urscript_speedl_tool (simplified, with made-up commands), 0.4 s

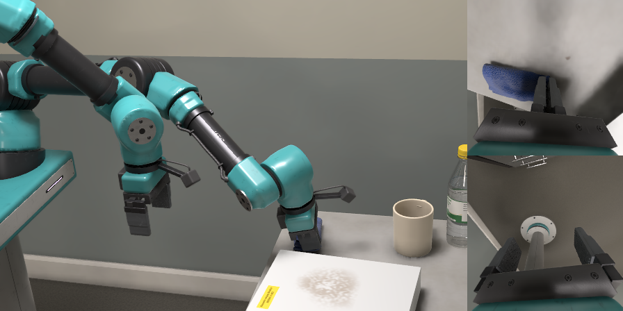R -216 717 1281, 0 100 0, -29 0 -96, 94. L 89 870 1388, 21 97 13, -14 16 -98, 4. Camera 1643, -4 43 90, 100 8 0

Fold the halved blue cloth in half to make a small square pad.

right: speedl(in_tool([0.000, 0.000, 0.000, 0.00, 0.00, 0.00]), a=5)
right: rq_move(0)
left: speedl(in_tool([0.009, -0.022, -0.039, -0.60, -0.01, -0.10]), a=5)
left: rq_move(251)
